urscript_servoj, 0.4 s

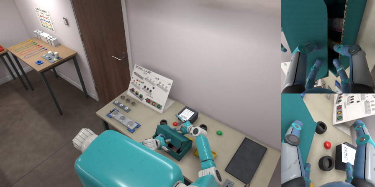R joints 46 12 -33 61 75 -43 45, 601 25 127, 37 80 -47, 89 -45 -5, 126, tips 0 -72 123, 72 0 123, 0 73 123, -75 0 122. L joints 19 9 -50 116 -17 -86 91, 428 41 120, 76 -11 -65, -56 -62 -55, 40, tips 0 25 123, 27 0 124, 0 -28 124, -25 0 123. Torso joints 517. Base. Camera -286 -325 1237, 61 46 -65, 55 -83 -7
servoj([0.7992, 0.2040, -0.5766, 1.0716, 1.3142, -0.7468, 0.7891]) # right
rq_move(0) # right
set_thumb([0.000, -0.072, 0.123]) # right
set_index([0.072, 0.000, 0.123]) # right
set_middle([0.000, 0.073, 0.123]) # right
set_ring([-0.075, 0.000, 0.122]) # right
servoj([0.3250, 0.1485, -0.8707, 2.0240, -0.3053, -1.5028, 1.5888]) # left
rq_move(175) # left
set_thumb([0.000, 0.025, 0.123]) # left
set_index([0.027, 0.000, 0.124]) # left
set_middle([0.000, -0.028, 0.124]) # left
set_ring([-0.025, 0.000, 0.123]) # left
set_torso([0.517])
set_base([0.000, 0.000, 0.0000])

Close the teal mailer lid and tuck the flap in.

servoj([0.7966, 0.2007, -0.5851, 1.0689, 1.3134, -0.7454, 0.7564]) # right
rq_move(1) # right
set_thumb([0.000, -0.075, 0.123]) # right
set_index([0.073, 0.000, 0.123]) # right
set_ring([-0.072, 0.000, 0.124]) # right
servoj([0.3288, 0.1372, -0.8503, 2.0033, -0.2613, -1.5220, 1.5726]) # left
rq_move(154) # left
set_thumb([0.000, 0.027, 0.123]) # left
set_index([0.038, 0.000, 0.125]) # left
set_middle([0.000, -0.037, 0.125]) # left
set_ring([-0.027, 0.000, 0.123]) # left
set_base([0.000, 0.000, -0.0002])
